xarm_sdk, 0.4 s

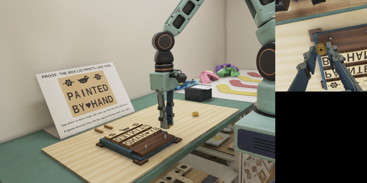R 357 122 83, 0 0 -100, -9 100 0, 25. Base. Camera -134 728 379, 70 -68 -22, -71 -70 -8
arm.set_servo_cartesian([356.6, 121.8, 83.3, 179.8, 0.2, -175.0])
arm.set_gripper_position(156)
base.move(0.0, 0.0, 0.0)

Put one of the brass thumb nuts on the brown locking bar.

arm.set_servo_cartesian([345.2, 149.3, 79.4, 179.7, 0.4, -146.6])
arm.set_gripper_position(121)
base.move(-0.2, 0.1, 0.0)
